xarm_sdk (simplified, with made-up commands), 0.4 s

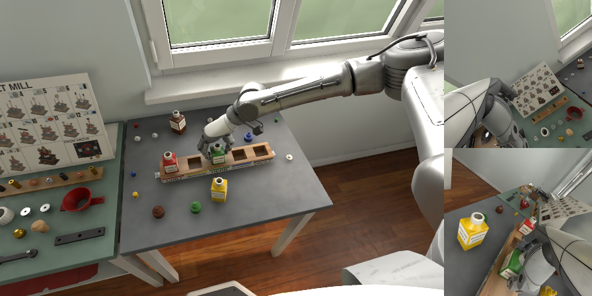R 572 -101 67, 0 0 -100, 3 100 0, 44, tips 13 18 134, 26 78 136, 7 78 136, -11 47 60. L 441 515 481, 0 0 -100, -100 0 0, 104, tips 9 10 133, 25 -112 135, 7 -113 135, -11 -113 131. Base. Head -13 51. Camera 129 -16 656, 61 -14 -78, -23 -97 0
right.set_servo_cartesian([571.9, -101.4, 66.7, 179.7, -0.1, 178.3])
right.set_gripper_position(360)
right.move_thumb(13.2, 18.0, 134.1)
right.move_index(25.8, 78.0, 135.6)
right.move_middle(7.0, 78.3, 135.6)
right.move_ring(-10.8, 46.9, 60.3)
left.set_servo_cartesian([440.8, 515.2, 480.9, 179.9, -0.1, -90.0])
left.set_gripper_position(850)
left.move_thumb(8.8, 9.9, 133.1)
left.move_index(24.9, -112.5, 134.8)
left.move_middle(6.5, -112.6, 135.3)
left.move_ring(-11.4, -113.2, 131.3)
base.move(0.0, 0.0, 0.0)
head.move(-13.1, 51.0)

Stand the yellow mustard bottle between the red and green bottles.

right.set_servo_cartesian([558.2, -98.4, 95.6, 179.7, -0.1, 175.8])
right.set_gripper_position(457)
right.move_thumb(12.7, 13.0, 134.1)
right.move_index(25.8, 86.9, 135.6)
right.move_middle(7.0, 86.8, 135.7)
right.move_ring(-10.8, 43.7, 70.2)
left.set_servo_cartesian([441.0, 515.7, 480.9, 179.9, -0.1, -90.0])
base.move(0.0, -0.1, 0.0)
